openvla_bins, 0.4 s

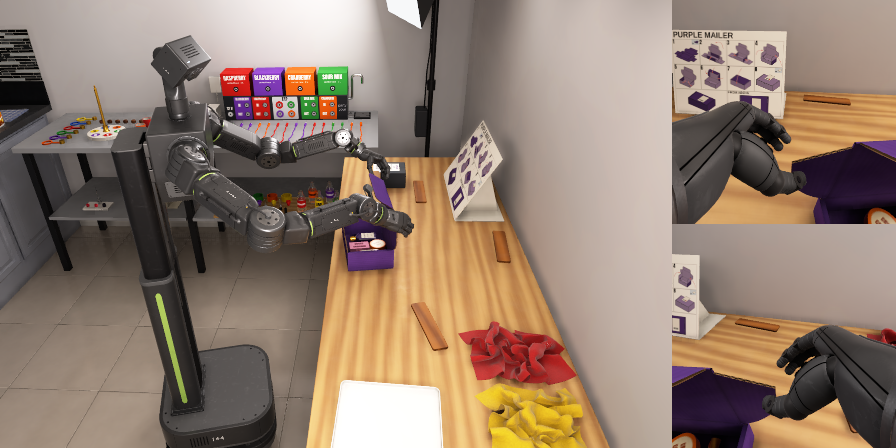R 194 4 1618, 14 33 93, 98 7 -18, 35, tips 13 16 104, 18 63 106, 4 63 105, -10 64 103, -23 65 92. L 165 -176 1926, 24 96 -14, -94 19 -27, 35, tips 13 -15 104, 18 -63 105, 4 -63 105, -11 -64 102, -23 -65 91. Base. Camera 1037, -3 -86 -51

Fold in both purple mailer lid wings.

126 130 143 128 128 128 112 128 128 128 128 128 128 128 128 128 128 128 128 128 128 128 127 142 123 128 129 126 110 128 128 128 128 128 128 128 128 128 128 128 128 128 128 128 128 128 128
